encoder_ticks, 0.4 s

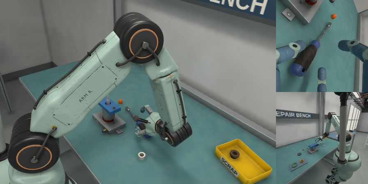R joints 25 34 122 75 67 -102, 412 35 933, 25 83 -50, 90 -2 43, 65, tips 0 -41 146, 35 21 146, -35 20 146. Torso joints 278. Base. Camera -145 -513 1591, 57 61 -55, 74 -67 3
2328,2440,3435,2903,2806,886,65,0,-41,146,35,21,146,-35,20,146,278,0,0,2048

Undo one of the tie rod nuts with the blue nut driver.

2327,2454,3422,2896,2807,882,66,0,-41,146,36,21,146,-35,20,146,278,0,0,2048
